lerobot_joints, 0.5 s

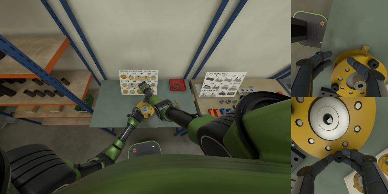R joints -14 31 39 -17 -106 -26, 551 -134 905, 2 0 -100, 76 65 1, 16, tips 0 -19 144, 12 13 146, -12 15 146. L joints -41 -6 92 -32 -60 -125, 405 9 919, 0 0 -100, 100 8 0, 34, tips 0 26 145, 12 -25 147, -12 -26 146. Torso joints 839. Base. Head -11 60. Camera 98 -12 1828, 49 -9 -87, -19 -98 0
{"right_j1.pos": -14.2, "right_j2.pos": 31.2, "right_j3.pos": 39.3, "right_j4.pos": -17.2, "right_j5.pos": -105.8, "right_j6.pos": -25.6, "right_grip.pos": 13, "right_thumb_x.pos": 0.0, "right_thumb_y.pos": -19.5, "right_thumb_z.pos": 143.9, "right_index_x.pos": 11.5, "right_index_y.pos": 13.2, "right_index_z.pos": 145.5, "right_middle_x.pos": -11.5, "right_middle_y.pos": 14.5, "right_middle_z.pos": 145.6, "left_j1.pos": -40.8, "left_j2.pos": -6.5, "left_j3.pos": 92.4, "left_j4.pos": -32.2, "left_j5.pos": -59.6, "left_j6.pos": -124.8, "left_grip.pos": 27, "left_thumb_x.pos": 0.0, "left_thumb_y.pos": 26.0, "left_thumb_z.pos": 145.1, "left_index_x.pos": 11.5, "left_index_y.pos": -25.1, "left_index_z.pos": 146.9, "left_middle_x.pos": -11.5, "left_middle_y.pos": -25.6, "left_middle_z.pos": 146.3, "t1.pos": 838.8, "forward.pos": 0.0, "left.pos": 0.0, "turn_left.pos": 0.0, "pan.pos": -10.7, "tilt.pos": 60.1}

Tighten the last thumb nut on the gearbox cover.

{"right_j1.pos": -4.6, "right_j2.pos": 28.2, "right_j3.pos": 44.5, "right_j4.pos": 26.4, "right_j5.pos": -102.5, "right_j6.pos": 41.8, "right_grip.pos": 1, "right_thumb_x.pos": 0.0, "right_thumb_y.pos": 11.6, "right_thumb_z.pos": 127.5, "right_index_x.pos": 11.5, "right_index_y.pos": -11.7, "right_index_z.pos": 133.3, "right_middle_x.pos": -11.5, "right_middle_y.pos": -11.0, "right_middle_z.pos": 132.8, "left_j1.pos": -40.9, "left_j2.pos": -6.5, "left_j3.pos": 92.5, "left_j4.pos": -32.3, "left_j5.pos": -59.6, "left_j6.pos": -124.8, "left_grip.pos": 27, "left_thumb_x.pos": 0.0, "left_thumb_y.pos": 26.2, "left_thumb_z.pos": 145.2, "left_index_x.pos": 11.5, "left_index_y.pos": -25.2, "left_index_z.pos": 146.8, "left_middle_x.pos": -11.5, "left_middle_y.pos": -25.0, "left_middle_z.pos": 146.3, "t1.pos": 838.7, "forward.pos": 0.2, "left.pos": 0.1, "turn_left.pos": 0.0, "pan.pos": -10.6, "tilt.pos": 60.1}
